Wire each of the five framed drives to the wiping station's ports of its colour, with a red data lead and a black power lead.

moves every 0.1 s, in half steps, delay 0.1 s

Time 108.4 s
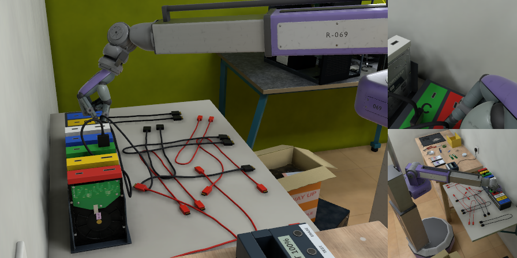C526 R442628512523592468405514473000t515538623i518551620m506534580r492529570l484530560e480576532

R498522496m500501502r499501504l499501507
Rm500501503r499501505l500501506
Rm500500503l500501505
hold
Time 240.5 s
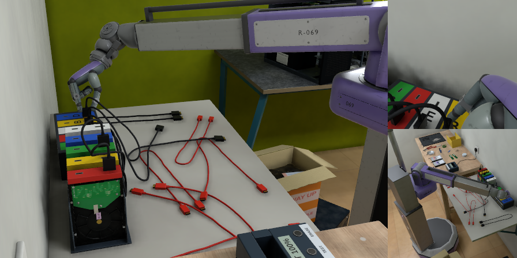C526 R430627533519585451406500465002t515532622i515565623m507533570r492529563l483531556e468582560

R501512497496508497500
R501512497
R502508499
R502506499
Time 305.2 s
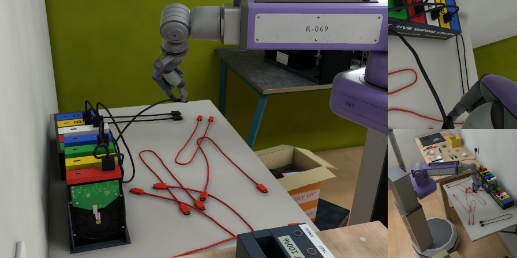C526 R494612516544589512432524569001t515533621i515567623m507532570r492529564l483531557e518558492

R443452407461464521500
R443454407461464521500
R444458405459464521500
R445464402459464521500
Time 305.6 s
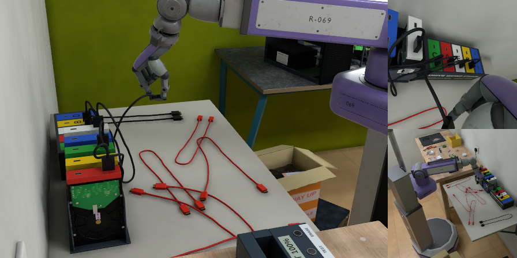C526 R480601495529596496413528541001t515533621i515567623m507532570r492529564l483531556e517548489

R447470401459462521500
R447476397457460522500
R451484395455460521500
R452492394455460521500
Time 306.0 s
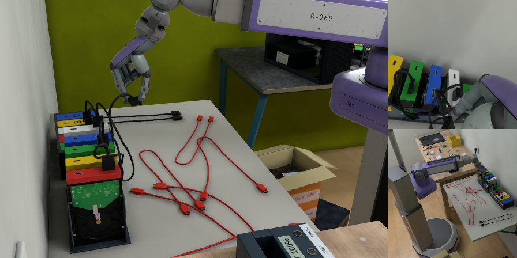C526 R469596475519595477403522509001t515533621i515567623m507532570r492529564l483531556e513545487

R457504394456460523500
R462516396457462522500
R475532410464470517500
R487544429475480512500
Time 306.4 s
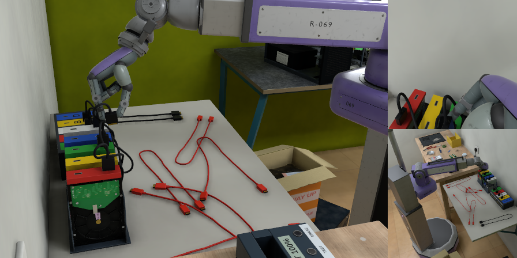C526 R461597453515589456403507479001t515533621i515567623m507532570r492529564l483531556e506552485

R496550453486490507500
R501546473t503517493
R502528490t502515495i502486497
Rt501509497i501492498
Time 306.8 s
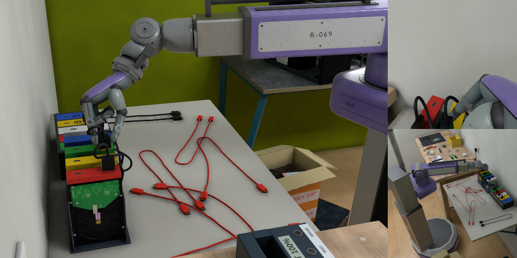C526 R460606444515585450404500472001t515534621i515567623m507532570r492529564l483531556e503563482

Rt501511496i502490498
Rt501507498i501493499
Rt501509498i501491499
R503506501496500502500t501512496i501488498
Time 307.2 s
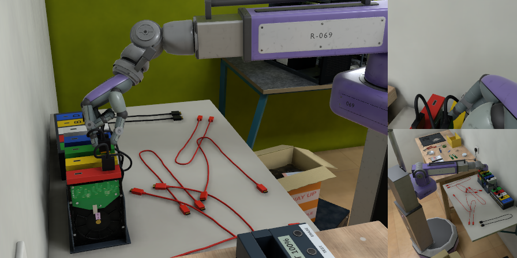C526 R460606444515585450404500472002t515534621i515568623m507532570r492529563l483531556e503564481

R504512503489500505500t501514495i502485497
R504516503489500505500t501516494i502483496
R501512502493500503500t502518493i503481496
R499512503
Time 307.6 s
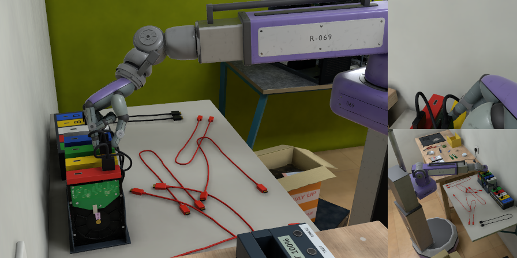C526 R460608444513583446404497472001t516534622i515568623m508532569r492529563l483531556e504567483

R499512503
R500512504503500501500
R498508505515502504500
R498506505523502507500
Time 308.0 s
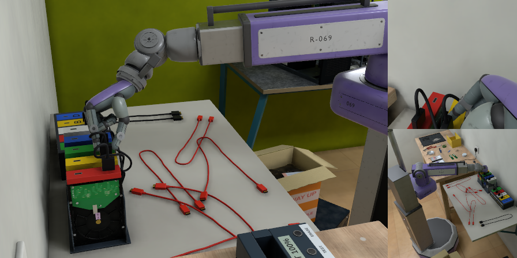C526 R460609445512584447404496472001t516534622i515567623m508532569r493529562l483531556e505568483

R498506501528502507500
R499504498528500509500
R501504497528500509500
R501504497523500507500
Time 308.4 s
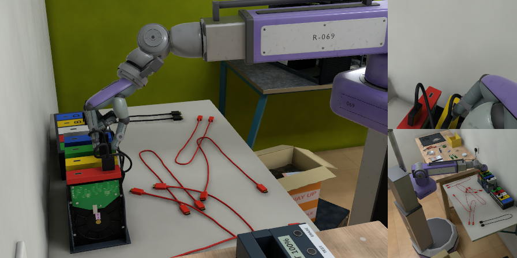C526 R460609445507592462404496472001t518534622i516567623m508532569r492529563l483531556e507564477

R501506497
R501506497
hold
hold
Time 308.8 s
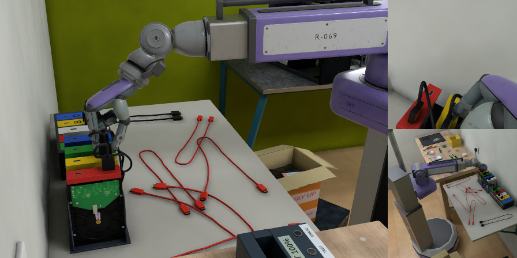C526 R460609445504596471404496472000t519534621i516567623m508532569r492529563l483531556e508562474

R499506503503494501500t499521491i503477494m499500501
R499504503503488501500t501528487i505470490
R499504503500486500500i505469490
R500506504500486500500
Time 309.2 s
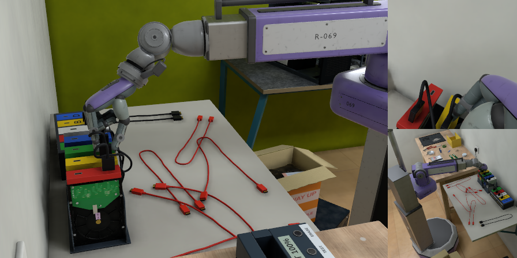C526 R460609445505596472406496467000t519535621i515567623m507532570r492529563l483531556e508562474

R500506504500488500500t500529486
R500506504502490499500
R496506502
hold
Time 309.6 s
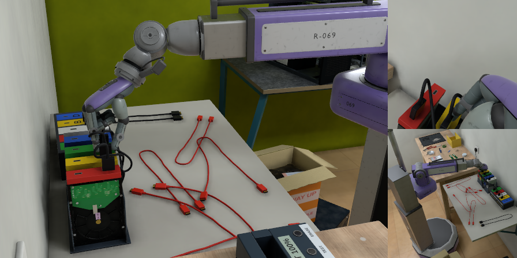C526 R460610445507596473408496461000t520535621i515567623m507532570r492529563l483531556e506562476

R496508502500502500500
R498508501500506500500
R499508503
R501508502
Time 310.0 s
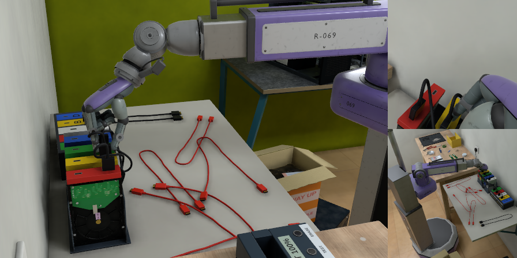C526 R460610445507596473407496462000t520535621i515567623m507532570r492529563l483531556e505562475

R499508503500498500500
hold
hold
hold
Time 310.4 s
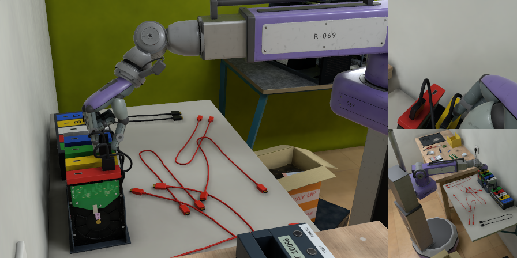C526 R460610445507596472408496462000t520535621i515567623m507532570r492529563l483531556e505562476

R499508503502496499500t500533481i507462485
R498508505502494499500t501535480i508461484
R499508507500492500500
R501508506500492500500
R501508506500492500500
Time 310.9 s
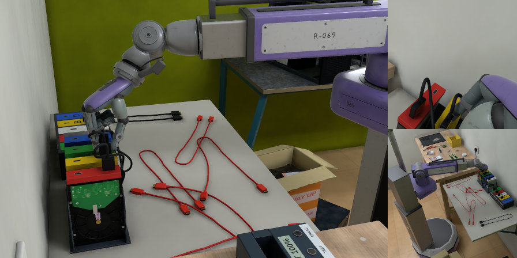C526 R460610446508596473409496459000t521536621i515567623m507532570r492529563l483531556e505562476

R500508504502492499500
R497510504
R496510500
R498510501499506498500
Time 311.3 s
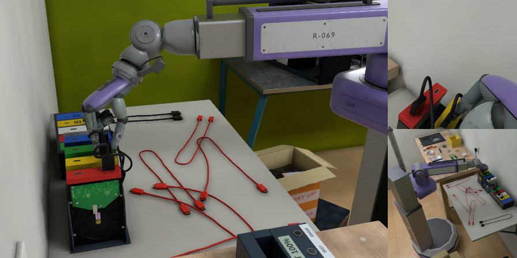C526 R460610446509596473411496455000t521536621i515567623m507532570r492529563l483531556e503562477

R498510501500510500500
R501510502500512500500
R504510503
R502510504502500499500
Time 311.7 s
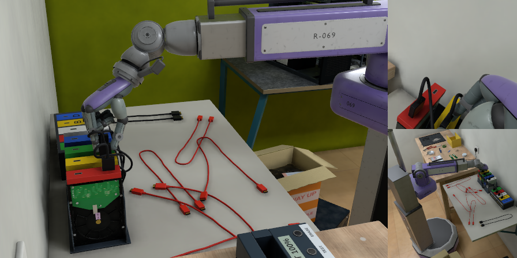C526 R460610446507596473409495459000t522536621i515567623m507532570r492529563l483531556e504563477

R499512503502492499500
hold
R499512503502496499500
hold
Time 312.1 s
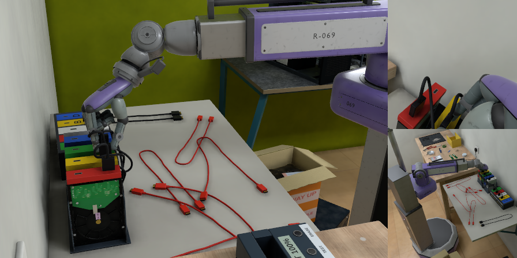C526 R460610446508596473410495457000t522536621i515567623m507532570r492529563l483531556e504563477

hold
R501512502499498498500t500536479i508458482
R501512502499496498500t500537477i508457481
R501514502502490499500
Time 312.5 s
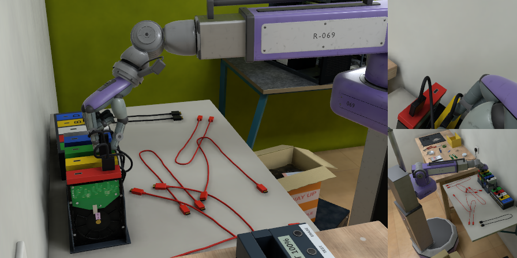C526 R460610446508596473410495456000t522536621i515567623m507532570r492529563l483531556e504563477

R500514500502486499500t500537477
R501514502502488499500
hold
R504514503502502499500
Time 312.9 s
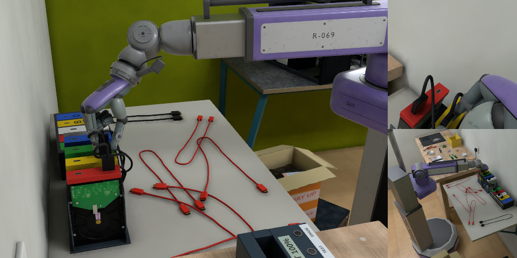C526 R460610446510596474413495451000t523537620i515568623m507532570r492529563l483531556e502563478

R503514501501510497500
R503514501501514497500
R503514501502514499500
hold
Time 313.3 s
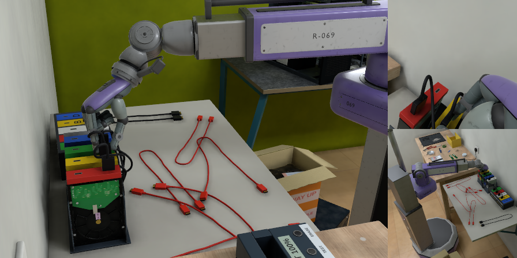C526 R460610446509596473411496454000t523538620i515569623m507532570r492529563l483531556e503563478

R503516501
R501516502499496498500
R501516502499490498500
R500516500502484499500
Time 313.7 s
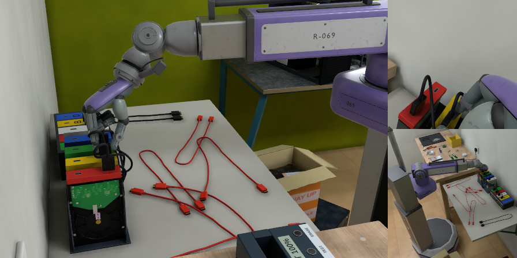C526 R460610446508596473410495457000t522538620i515570623m507532570r492529564l483531556e504563477

R500516500502484499500
R500516500502488499500
R501516502501496497500
R503516501501504497500
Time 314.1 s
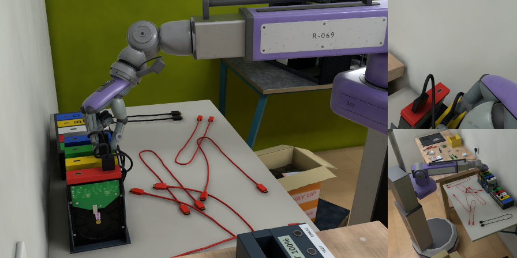C526 R460610446510596474414495449000t523539620i515569623m507532570r492529563l483531556e501563478

R503516501502512499500
R504516500502516499500
R504516498502516499500
R503518501
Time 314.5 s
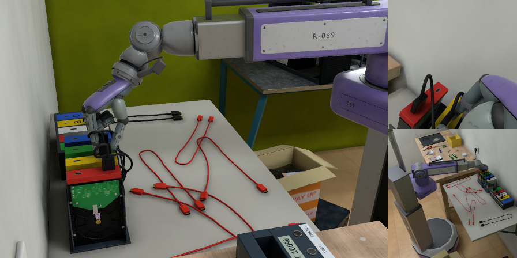C526 R460610446509596473411495454000t523539620i515570623m507532570r492529564l483531556e503563478

hold
R501518502501494497500
R500518500501490497500
R500518500502492499500
